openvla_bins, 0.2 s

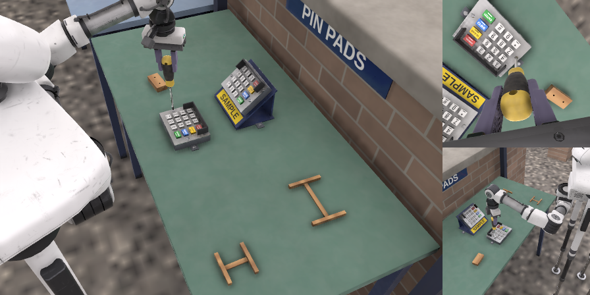R -157 -238 1188, 0 67 74, -99 -11 10, 31. Base. Camera 913, 1 -68 -73

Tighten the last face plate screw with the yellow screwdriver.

128 128 128 127 184 190 49 128 128 128
